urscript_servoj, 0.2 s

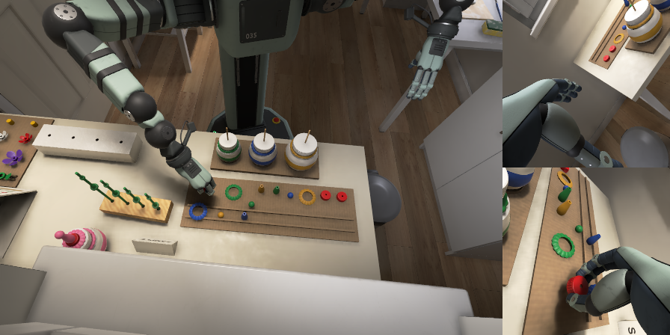R joints 125 62 38 111 28 -1 -80, 497 -266 798, 1 0 -100, 82 58 1, 23, tips 13 20 104, 20 55 105, 6 56 105, -9 34 49. L joints 160 87 54 119 80 -17 -82, 398 352 961, 0 0 -100, -86 51 0, 81, tips 12 21 97, 18 -100 98, 4 -100 99, -10 -101 95. Torso joints 618. Base. Camera 817 -226 1478, -45 14 -88, 25 97 2
servoj([2.1759, 1.0874, 0.6596, 1.9379, 0.4884, -0.0088, -1.3918]) # right
rq_move(183) # right
set_thumb([0.013, 0.020, 0.104]) # right
set_index([0.020, 0.055, 0.105]) # right
set_middle([0.006, 0.056, 0.105]) # right
set_ring([-0.009, 0.034, 0.049]) # right
servoj([2.7943, 1.5227, 0.9393, 2.0808, 1.4014, -0.2915, -1.4377]) # left
rq_move(0) # left
set_thumb([0.012, 0.021, 0.097]) # left
set_index([0.018, -0.100, 0.098]) # left
set_middle([0.004, -0.100, 0.099]) # left
set_ring([-0.010, -0.101, 0.095]) # left
set_torso([0.618])
set_base([0.000, 0.000, 0.0000])

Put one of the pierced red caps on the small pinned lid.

servoj([2.2652, 1.0963, 0.6594, 1.9554, 0.5418, -0.1291, -1.4641]) # right
rq_move(229) # right
set_thumb([0.014, 0.032, 0.102]) # right
set_index([0.019, 0.048, 0.103]) # right
set_middle([0.005, 0.051, 0.104]) # right
set_ring([-0.009, 0.035, 0.049]) # right
servoj([2.7951, 1.5236, 0.9397, 2.0810, 1.4030, -0.2916, -1.4385]) # left
set_thumb([0.013, 0.022, 0.097]) # left
set_ring([-0.010, -0.101, 0.096]) # left
set_base([0.000, 0.000, -0.0001])
